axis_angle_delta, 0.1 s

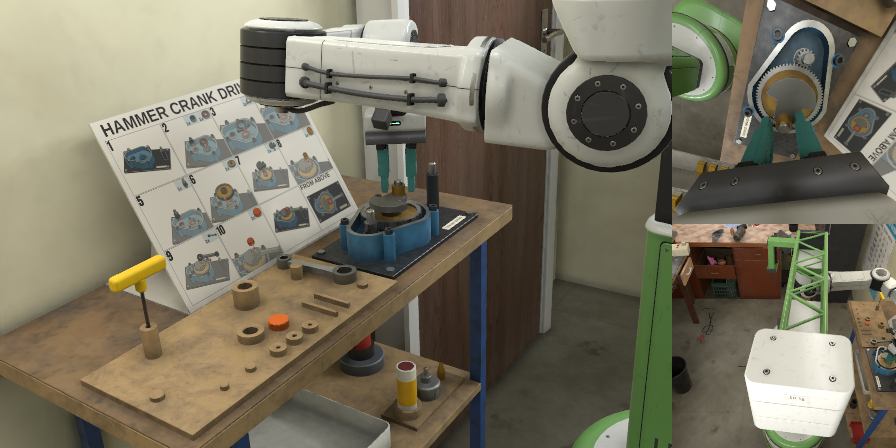R 85 -462 956, 0 0 -100, 60 -80 0, 32. Base. Camera 983 283 1376, -65 -65 -38, -68 73 -7

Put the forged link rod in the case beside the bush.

position: 0.1 0.0 1.8; rotation: 0.03 0.02 1.00 0.3; gripper: 2.6
base: 0.0 0.0 0.0
